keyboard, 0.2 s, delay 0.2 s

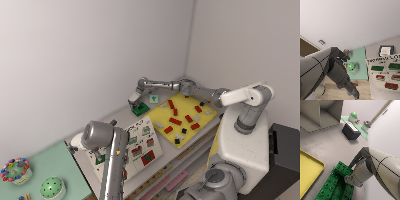R -133 1060 1043, -1 100 0, -76 -1 -65, 15, tips 15 28 134, 16 70 135, 7 48 68, -11 47 60. L -262 675 412, 0 100 0, 91 0 -41, 104, tips 9 10 133, 25 -112 135, 6 -113 135, -11 -113 131. Base. Camera 1913, -1 68 73, 100 1 0

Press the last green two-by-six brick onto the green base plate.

R> d1 f9 w1 x14
